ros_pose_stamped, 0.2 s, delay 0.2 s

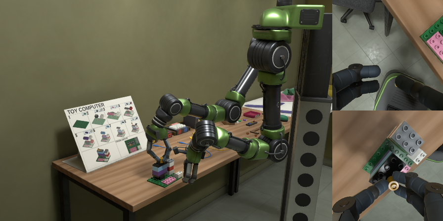R 484 249 103, -12 -2 -99, -92 -38 12, 6, tips 0 -7 145, 12 15 146, -12 16 146. L 352 346 67, 23 7 -97, 33 -94 1, 19, tips 0 19 129, 12 -18 130, -12 -18 130. Base. Camera 139 1563 672, 23 -94 -26, -97 -24 2
right_pose: {position: {x: 0.4841, y: 0.2491, z: 0.1032}, orientation: {x: 0.828, y: -0.557, z: -0.046, w: 0.042}}
right_gripper: {position: 0.0058}
right_thumb: {thumb_x: 0.0000, thumb_y: -0.0071, thumb_z: 0.1448}
right_index: {index_x: 0.0115, index_y: 0.0154, index_z: 0.1465}
right_middle: {middle_x: -0.0115, middle_y: 0.0161, middle_z: 0.1464}
left_pose: {position: {x: 0.3525, y: 0.3465, z: 0.0672}, orientation: {x: -0.978, y: -0.168, z: -0.121, w: 0.014}}
left_gripper: {position: 0.0193}
left_thumb: {thumb_x: 0.0000, thumb_y: 0.0186, thumb_z: 0.1293}
left_index: {index_x: 0.0115, index_y: -0.0178, index_z: 0.1305}
left_middle: {middle_x: -0.0115, middle_y: -0.0178, middle_z: 0.1305}
base: {forward: 0.0000, left: 0.0000, turn_left: 0.000}

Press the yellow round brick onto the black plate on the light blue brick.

right_pose: {position: {x: 0.4841, y: 0.2492, z: 0.1031}, orientation: {x: 0.828, y: -0.557, z: -0.045, w: 0.042}}
right_gripper: {position: 0.0000}
right_thumb: {thumb_x: 0.0000, thumb_y: 0.0079, thumb_z: 0.1368}
right_index: {index_x: 0.0115, index_y: 0.0014, index_z: 0.1415}
right_middle: {middle_x: -0.0115, middle_y: 0.0021, middle_z: 0.1414}
left_pose: {position: {x: 0.3526, y: 0.3464, z: 0.0671}, orientation: {x: -0.978, y: -0.168, z: -0.121, w: 0.014}}
left_gripper: {position: 0.0192}
left_thumb: {thumb_x: 0.0000, thumb_y: 0.0183, thumb_z: 0.1288}
left_index: {index_x: 0.0115, index_y: -0.0178, index_z: 0.1299}
left_middle: {middle_x: -0.0115, middle_y: -0.0179, middle_z: 0.1301}
